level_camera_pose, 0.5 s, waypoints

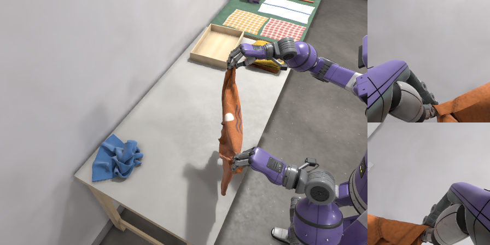R 189 670 829, -71 71 -4, -71 -71 -4, 0, tips 14 41 124, 22 51 126, 5 51 125, -12 47 122. L 158 670 389, -63 71 32, 63 70 -32, 0, tips 14 -44 123, 23 -54 127, 5 -44 123, -13 -47 122. Base. Camera 1091, 0 78 63, 100 0 0
R547667457429571496429429496000t500500500i500500500m500500500r500500500 L539668347437571532563570468000t500500500i500500500m500500500r500500500 B500500500

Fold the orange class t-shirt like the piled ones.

R547667457430571496429430496001t507543473i496472484m500487492r500501500 Lt507460474i495532484m500508495r500499500 B480421537
